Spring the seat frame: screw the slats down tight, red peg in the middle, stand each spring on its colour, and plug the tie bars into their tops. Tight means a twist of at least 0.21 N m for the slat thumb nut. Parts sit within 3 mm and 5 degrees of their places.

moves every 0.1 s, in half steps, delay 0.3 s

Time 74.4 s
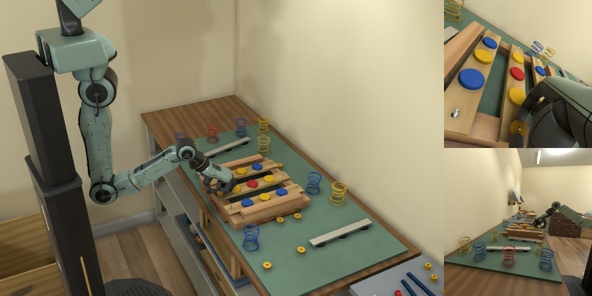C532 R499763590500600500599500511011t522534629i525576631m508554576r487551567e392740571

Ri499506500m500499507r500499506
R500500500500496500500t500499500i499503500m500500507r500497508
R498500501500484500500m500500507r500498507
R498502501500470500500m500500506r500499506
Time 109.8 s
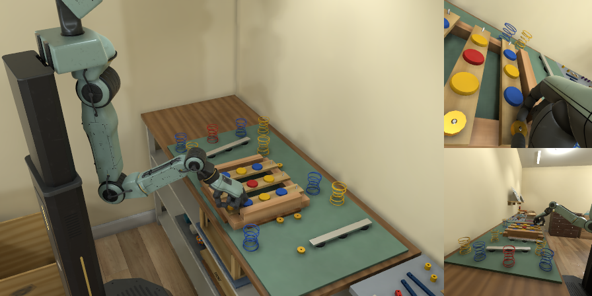C532 R509763569501600500600500496010t519536629i525576631m508554576r487552568e401741572

Rt500498500i500501500
Rt500494502i500504500
Rt502493502i499506499m500499505r500498505
Rt503496500i498504499m500500507r500497508
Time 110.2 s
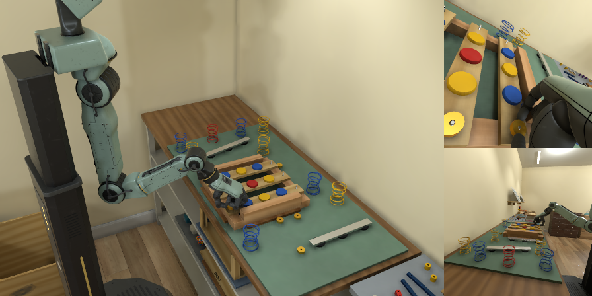C532 R509763568500600500600500493012t518534629i525578631m508554576r487552568e401741572

R500494500t503500499m500500507r500497508
R503480500t502498499i499503500m500500507r500499506
R513466500502496499500t501495500i499506500m500499506r500500504
R533460500500490500500t501495500m500499505r500500503
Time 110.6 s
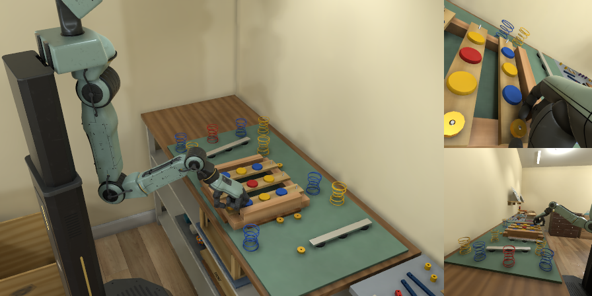C532 R509762568500600500600500493020t521529629i523583630m508553583r487549575e401741572

R557462499500482500500
R581474500501476502500
R596486499501472502500
R602492497500470500500
